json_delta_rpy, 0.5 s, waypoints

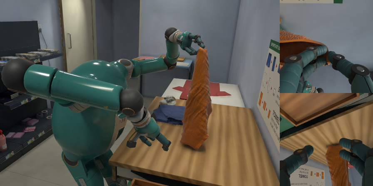R 388 -337 1063, 24 53 -81, -90 43 1, 46, tips 0 -32 146, 12 31 147, -12 31 146. L 484 75 1339, 70 -69 -18, 12 -13 98, 0, tips 0 9 147, 12 -7 148, -12 -7 147. Base. Camera 512 -995 1476, -26 91 -33, 96 29 3

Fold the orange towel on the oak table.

{"right": {"thumb": {"thumb_x": 0.0, "thumb_y": 0.1, "thumb_z": -0.1}, "index": {"index_x": 0.0, "index_y": 0.0, "index_z": -0.1}, "middle": {"middle_x": 0.0, "middle_y": -0.6, "middle_z": -0.1}}, "left": {"position": {"x": 0.0, "y": 0.0, "z": 0.1}, "thumb": {"thumb_x": 0.0, "thumb_y": -30.3, "thumb_z": -18.4}, "index": {"index_x": 0.0, "index_y": 23.5, "index_z": -12.5}, "middle": {"middle_x": 0.0, "middle_y": 21.2, "middle_z": -11.2}}, "base": {"forward": 0.1, "left": 0.1, "turn_left": 0.0}}
